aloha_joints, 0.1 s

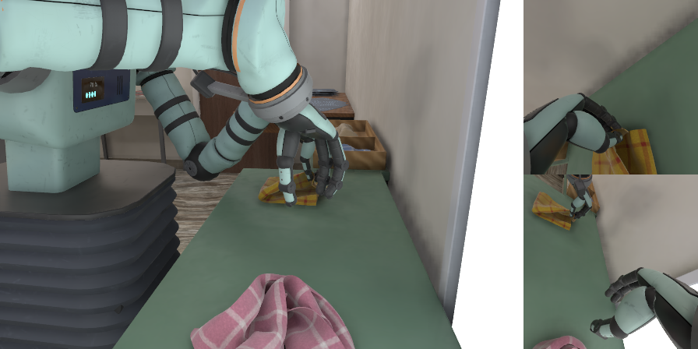R joints 60 82 -49 119 102 -61 23, 474 -226 142, -1 0 -100, 70 71 -1, 39, tips 13 14 105, 18 65 105, 4 65 105. L joints 36 -3 -19 111 48 -164 113, 471 110 58, -11 6 -99, -89 -46 7, 0, tips 13 -34 103, 18 -46 105, 4 -48 104. Torso joints 225. Base. Camera 489 -668 297, -15 95 -29, 99 15 -1
[0.622, -0.049, -0.340, 1.936, 0.836, -2.864, 1.978, 0.00, 0.013, -0.034, 0.103, 0.018, -0.046, 0.105, 0.004, -0.048, 0.104, 1.048, 1.438, -0.863, 2.081, 1.788, -1.061, 0.404, 0.48, 0.013, 0.014, 0.105, 0.018, 0.065, 0.105, 0.004, 0.065, 0.105, 0.225, 0.000, 0.000, 0.000]

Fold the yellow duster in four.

[0.605, -0.050, -0.326, 2.011, 0.882, -2.859, 1.920, 0.00, 0.014, -0.040, 0.101, 0.018, -0.041, 0.104, 0.004, -0.046, 0.104, 1.048, 1.437, -0.863, 2.081, 1.788, -1.061, 0.404, 0.48, 0.012, 0.013, 0.105, 0.018, 0.065, 0.105, 0.004, 0.066, 0.105, 0.225, 0.000, 0.000, 0.000]
